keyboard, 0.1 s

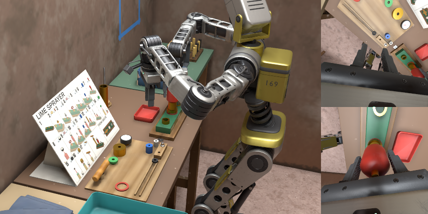R 88 882 1779, 0 100 0, -100 0 -5, 63. L -13 733 1425, 0 100 0, -24 0 97, 36. Base. Camera 1021, 2 47 88, 100 -4 0

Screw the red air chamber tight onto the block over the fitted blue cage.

R> q11
